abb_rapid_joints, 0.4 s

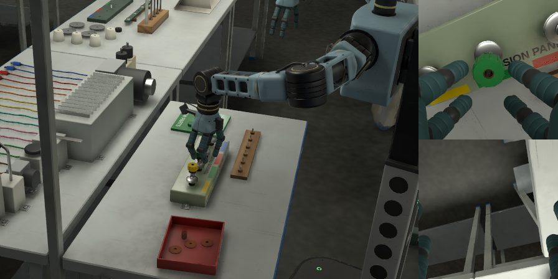R joints 112 55 -94 111 -73 98 147, 426 -204 285, 0 0 -100, 0 100 0, 112, tips 19 -66 131, 19 66 131, -19 66 131, -19 -66 131. L joints 26 95 -41 112 -91 74 -79, 375 444 101, 0 0 -100, -13 -99 0, 34, tips 19 25 131, 19 -25 131, -19 -23 131, -19 23 131. Torso joints 751. Base. Camera -331 1830 981, 40 -79 -47, -88 -48 6
T_ROB_R: MoveAbsJ [112.0,54.6,-94.3,111.4,-73.1,98.0,147.5], vmax, fine, tool0;
T_ROB_R: g_MoveTo 111.7;
T_ROB_R: Set_thumb [18.6,-65.8,131.2];
T_ROB_R: Set_index [18.6,65.7,131.2];
T_ROB_R: Set_middle [-18.6,65.7,131.2];
T_ROB_R: Set_ring [-18.6,-65.7,131.2];
T_ROB_L: MoveAbsJ [26.2,95.4,-41.2,111.6,-91.1,74.0,-78.5], vmax, fine, tool0;
T_ROB_L: g_MoveTo 33.8;
T_ROB_L: Set_thumb [18.9,25.0,131.2];
T_ROB_L: Set_index [18.6,-25.1,131.2];
T_ROB_L: Set_middle [-18.6,-23.5,131.0];
T_ROB_L: Set_ring [-18.6,23.5,130.8];
Set_torso [750.7];
Set_base [0.0,0.0,0.0];

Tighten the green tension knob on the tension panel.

T_ROB_L: MoveAbsJ [26.4,91.4,-39.1,112.2,-93.7,77.8,-13.4], vmax, fine, tool0;
T_ROB_L: g_MoveTo 33.6;
T_ROB_L: Set_thumb [18.9,24.8,131.3];
T_ROB_L: Set_index [18.6,-25.0,131.1];
T_ROB_L: Set_middle [-18.6,-24.6,131.5];
T_ROB_L: Set_ring [-18.6,24.3,131.4];
Set_base [-0.1,-0.1,0.0];
